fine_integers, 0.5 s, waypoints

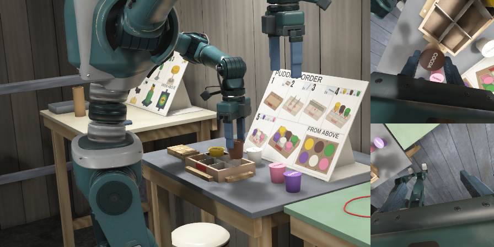R 340 -339 1174, 0 0 -100, 0 -100 0, 110. L 340 62 916, 0 -1 -100, 75 66 -1, 49. Base. Camera -132 -1571 1367, 19 96 -22, 98 -21 -6
34027,-33935,117422,-31406,0,2,11000,34007,6236,91586,12908,28627,-149,4888,0,0,0

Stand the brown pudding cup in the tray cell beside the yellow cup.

34028,-33937,117400,-31416,0,0,11000,34531,17622,91062,7544,30496,-114,4415,5,-2,0
